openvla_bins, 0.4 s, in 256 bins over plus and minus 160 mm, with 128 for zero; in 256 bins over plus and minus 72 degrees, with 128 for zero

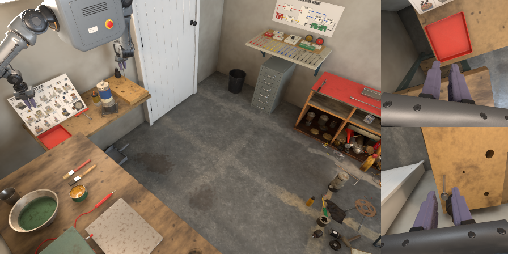R -590 -517 2030, -4 69 73, -66 53 -53, 27. L -981 -132 1439, -1 70 71, 94 -23 24, 18. Base. Camera 1266, 1 -70 -72

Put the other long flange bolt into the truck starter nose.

128 128 128 128 128 128 0 128 128 128 128 128 128 48 128 128 128
